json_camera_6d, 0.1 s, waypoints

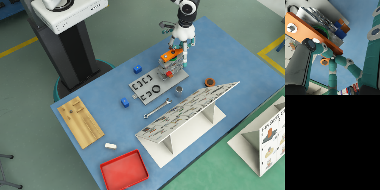R 180 -230 1078, 0 49 87, 92 -34 19, 9, tips 0 -12 134, 109 -35 132, 8 11 134, -7 11 134, -112 -37 129. Base. Camera 1025, 0 -49 -87
{"arm": {"position": [0.180, -0.230, 1.078], "rotation": [-0.388, -0.804, 0.451, 0.922, -0.337, 0.191], "gripper": 0.009, "thumb": [0.000, -0.012, 0.134], "index": [0.109, -0.035, 0.132], "middle": [0.008, 0.011, 0.134], "ring": [-0.007, 0.011, 0.134], "little": [-0.112, -0.037, 0.129]}, "base": [0.000, 0.000, 0.000]}

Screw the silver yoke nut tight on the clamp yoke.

{"arm": {"position": [0.180, -0.229, 1.079], "rotation": [-0.371, -0.810, 0.454, 0.928, -0.323, 0.184], "gripper": 0.000, "thumb": [0.000, -0.010, 0.132], "index": [0.110, -0.036, 0.131], "middle": [0.006, 0.008, 0.131], "ring": [-0.005, 0.008, 0.131], "little": [-0.109, -0.036, 0.132]}, "base": [-0.001, 0.000, 0.000]}
